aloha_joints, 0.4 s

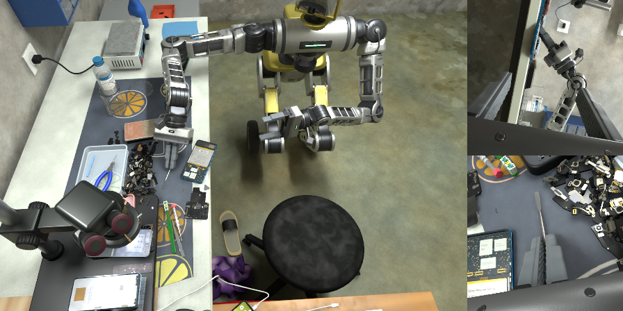R joints 88 82 -80 92 -111 59 31, 532 -522 16, 66 -19 -72, -27 -96 0, 5. L joints 41 5 -58 101 -126 24 79, 415 -214 26, 27 -96 3, 0 4 100, 80. Torso joints 126. Camera 1119 -350 858, -59 3 -81, 6 100 -1
[0.715, 0.087, -1.012, 1.759, -2.207, 0.415, 1.378, 0.73, 1.530, 1.434, -1.397, 1.614, -1.934, 1.027, 0.538, 0.04, 0.126]

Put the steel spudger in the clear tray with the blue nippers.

[0.715, 0.087, -1.012, 1.759, -2.207, 0.416, 1.378, 0.73, 1.560, 1.433, -1.365, 1.582, -1.900, 1.075, 0.480, 0.00, 0.126]
